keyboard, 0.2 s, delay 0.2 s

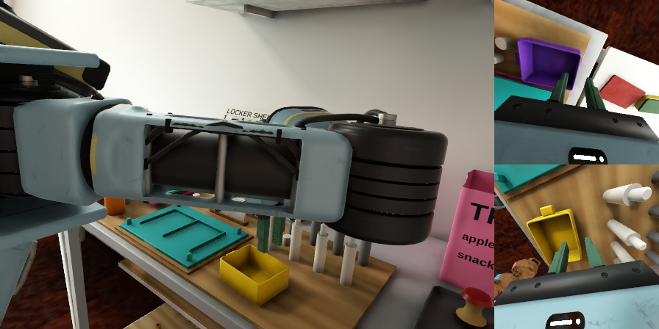R 61 333 578, 0 100 0, 72 0 70, 32. L -493 334 982, 1 100 0, -83 0 56, 32. Base. Camera 417, 1 29 96, 100 -5 0

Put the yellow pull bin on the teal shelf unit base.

R> f18 s1
